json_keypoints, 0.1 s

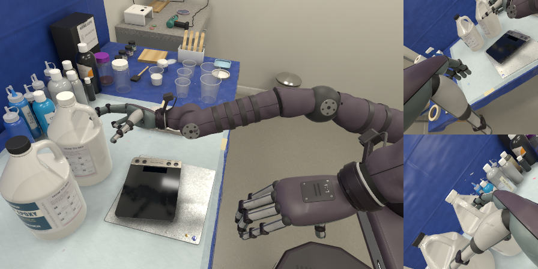R 981 -51 237, 64 76 -6, 76 -64 -6, 114, tips 15 -25 137, 23 113 140, 7 112 141, -9 32 70, -22 31 63. L 521 182 308, 0 0 -100, -100 0 0, 114, tips 15 24 137, 21 -109 141, 4 -109 141, -13 -110 136, -28 -111 118. Camera 656 429 713, 8 -74 -67, -98 -18 8
{"right": {"points": [903.9, -143.2, 245.1, 929.7, -8.2, 241.0, 1032.0, -94.6, 233.6], "thumb": [15.1, -24.6, 137.3], "index": [23.3, 113.0, 139.7], "middle": [6.7, 112.0, 140.6], "ring": [-9.1, 32.3, 70.5], "little": [-22.4, 31.5, 62.7]}, "left": {"points": [521.7, 181.9, 428.5, 454.4, 182.0, 308.6, 588.6, 181.9, 308.3], "thumb": [15.0, 24.4, 137.4], "index": [21.1, -109.2, 140.6], "middle": [4.0, -109.3, 140.5], "ring": [-12.5, -110.0, 135.9], "little": [-28.1, -111.1, 118.1]}}

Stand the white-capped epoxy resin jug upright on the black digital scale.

{"right": {"points": [894.5, -126.6, 246.0, 920.8, 6.6, 241.5, 1019.3, -74.0, 234.5], "thumb": [14.8, -24.7, 137.6], "index": [23.3, 108.0, 140.7], "middle": [5.7, 108.9, 140.6], "ring": [-9.0, 32.3, 71.1], "little": [-22.6, 30.9, 63.0]}, "left": {"points": [521.5, 182.1, 428.6, 454.2, 182.1, 308.6, 588.4, 182.1, 308.5]}}
